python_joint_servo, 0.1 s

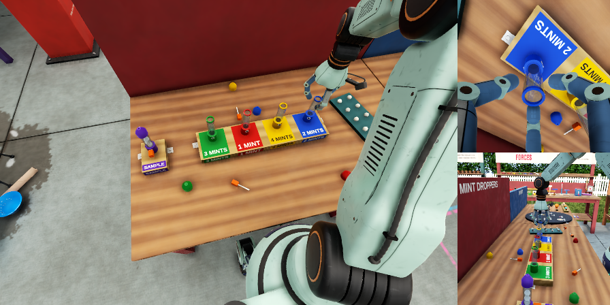R joints 27 26 100 4 48 -128, 440 -228 143, 0 0 -100, -15 99 0, 41, tips 0 -29 146, 24 14 146, -25 14 146. Torso joints 292. Base. Head -14 62. Camera 34 194 685, 45 -11 -88, -24 -97 0
arm.servo_j([0.470, 0.456, 1.738, 0.067, 0.845, -2.229])
arm.gripper.move(0.041)
arm.move_thumb(0.000, -0.029, 0.146)
arm.move_index(0.024, 0.014, 0.146)
arm.move_middle(-0.025, 0.014, 0.146)
torso.move(0.292)
base.move(0.000, 0.000, 0.000)
head.move(-0.245, 1.083)

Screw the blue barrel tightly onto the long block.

arm.servo_j([0.470, 0.455, 1.740, 0.066, 0.844, -2.687])
arm.gripper.move(0.029)
arm.move_thumb(0.000, -0.021, 0.146)
arm.move_index(0.017, 0.010, 0.146)
arm.move_middle(-0.017, 0.010, 0.146)
head.move(-0.242, 1.083)
